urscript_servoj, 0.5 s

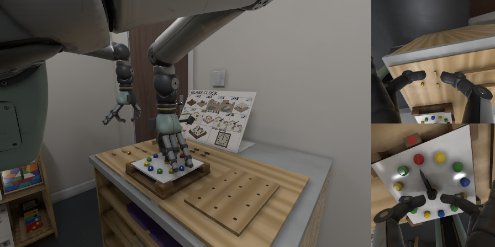R joints 111 16 -110 115 -69 12 -68, 429 -35 70, -1 0 -100, -24 -97 1, 24, tips 0 -22 129, 23 102 130, 0 20 131, -23 101 131. L joints 127 54 -126 112 -78 17 -52, 485 327 124, 0 0 -100, 97 -26 0, 24, tips 0 22 129, 23 -102 129, 0 -20 131, -23 -103 129. Torso joints 708. Base. Camera 93 -452 303, 69 69 -22, 71 -71 0
servoj([1.9331, 0.2799, -1.9239, 2.0088, -1.2021, 0.2159, -1.1888]) # right
rq_move(206) # right
set_thumb([0.000, -0.022, 0.129]) # right
set_index([0.023, 0.102, 0.130]) # right
set_middle([0.000, 0.020, 0.131]) # right
set_ring([-0.023, 0.101, 0.131]) # right
servoj([2.2093, 0.9475, -2.1958, 1.9597, -1.3567, 0.2933, -0.9016]) # left
rq_move(207) # left
set_thumb([0.000, 0.022, 0.129]) # left
set_index([0.023, -0.102, 0.129]) # left
set_middle([0.000, -0.020, 0.131]) # left
set_ring([-0.023, -0.103, 0.129]) # left
set_torso([0.708])
set_base([0.000, 0.000, 0.0000])

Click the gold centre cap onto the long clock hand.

servoj([1.9626, 0.2875, -1.8982, 2.0150, -1.2217, 0.2535, -1.1857]) # right
set_index([0.023, 0.103, 0.129]) # right
set_ring([-0.023, 0.103, 0.129]) # right
set_index([0.023, -0.103, 0.130]) # left
set_middle([0.000, -0.019, 0.131]) # left
set_base([0.000, 0.000, 0.0002])
